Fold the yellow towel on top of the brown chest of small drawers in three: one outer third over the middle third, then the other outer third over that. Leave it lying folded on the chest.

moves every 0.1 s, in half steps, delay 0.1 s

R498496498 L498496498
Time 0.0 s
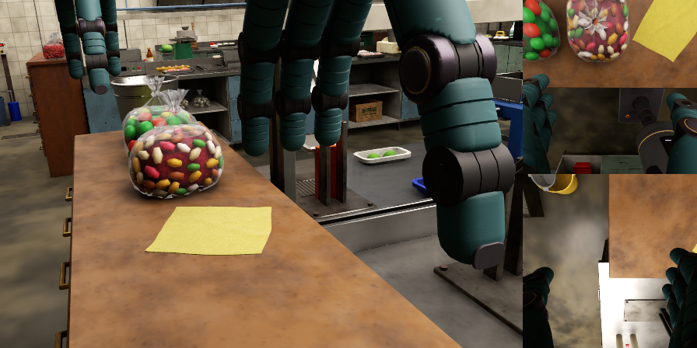C519 R513528335500600500466500594202t500381732i537616735m500616735r463616735e417411283 L423525470499600499533500406202t500620732i537383734m500383734r463383734e331391426

Ri500504499r500504499
Ri500517493r500517493
Ri500528487r500528487
R496498497i500537478r500537478
Ri500527482r500527482
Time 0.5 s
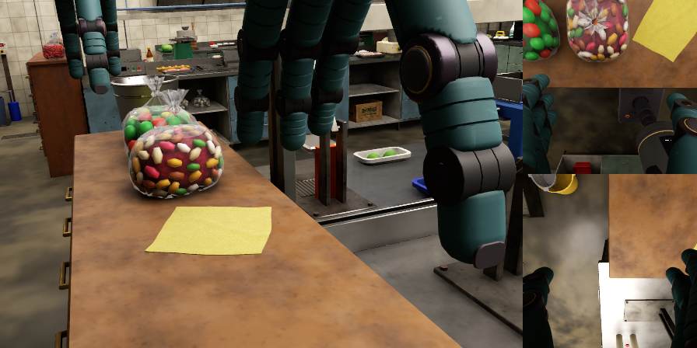C519 R513528335500600500466500594202t500381732i537645722m500616735r463645722e417411283 L424525470499600499533500406202t500620732i537383734m500383734r463383734e331391426

Ri500519486r500519486
Ri500510492r500510492
hold
hold
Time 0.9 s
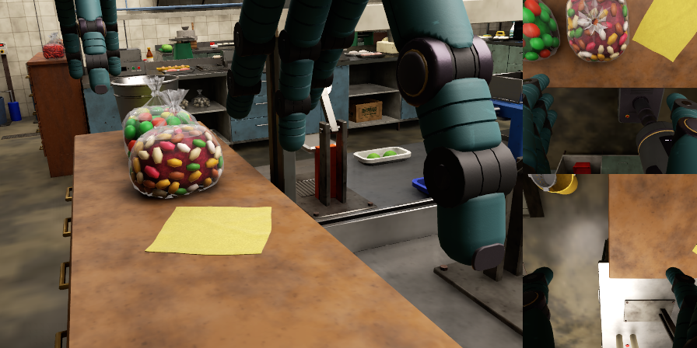C519 R513528335500600500466500594202t500380732i537664707m500616735r463664707e417411283 L424525470499600499533500406202t500620732i537383734m500383734r463383734e331391426

Li500497499r500497499
Li500483493r500483493
Li500472487r500472487
Li500463478r500463478
hold
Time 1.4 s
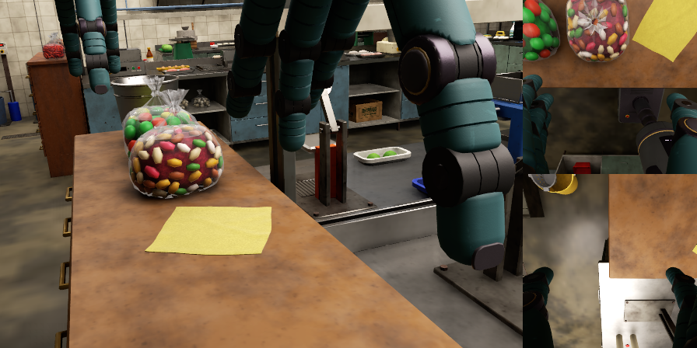C519 R513528335500600500466500594202t500381732i537663707m500616735r463663707e417411283 L424525470499600499533500406202t500620732i537361725m500383734r463361725e331391426

Li500480485r500480485
hold
hold
R498496500 Lt500499500m500501500
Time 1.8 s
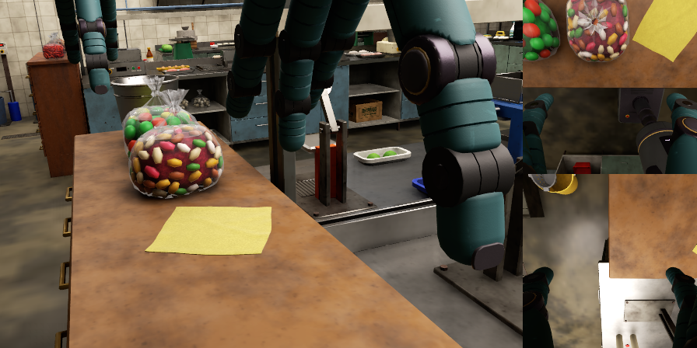C519 R513528335500600500466500594202t500381732i537663707m500616735r463663707e417411283 L424525470499600499533500406202t500620732i537336707m500383734r463336707e331391426

R497496504500498500500t500506500m500494500 L499496494500498500500t500494500m500506500
R495496509500496500500t500512500m500489500 L504496488500496500500t500489500m500512500
R494498517500490500500t500511500m500489500 L511498481500490500500t500489500m500512500
R490498527500486500500t500509499m500489499 L518498474500486500500t500490500m500511500
